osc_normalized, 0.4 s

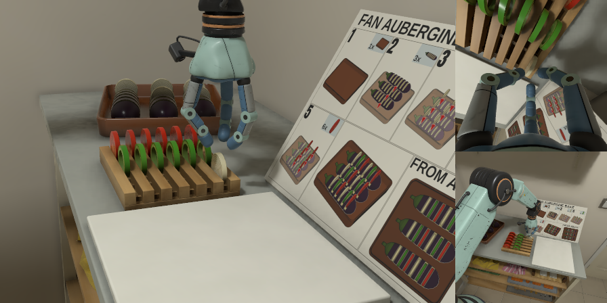R 536 -201 85, 0 0 -100, 100 1 0, 26, tips 0 -21 147, 18 11 147, -19 10 147. Base. Camera 246 -970 346, 34 88 -33, 93 -36 2

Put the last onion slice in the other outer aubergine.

[-0.001, 0.000, -0.150, 0.000, 0.000, 0.000, 0.79, 0.000, 0.027, 0.000, -0.032, -0.019, 0.000, 0.038, -0.019, 0.000, 0.000, 0.000, 0.000]
